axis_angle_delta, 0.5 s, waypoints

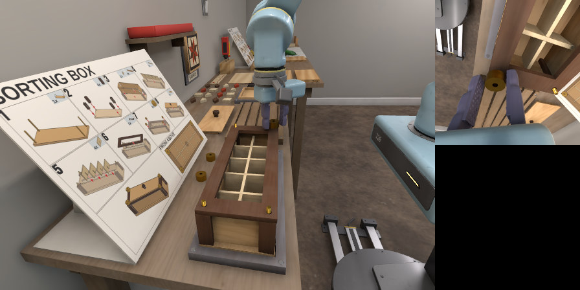R 458 59 87, 0 1 -100, 86 51 0, 32. Base. Camera 443 574 297, 23 -86 -46, -97 -22 -7

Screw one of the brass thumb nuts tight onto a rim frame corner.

position: -1.4 0.6 0.1; rotation: 0.00 0.00 1.00 66.4
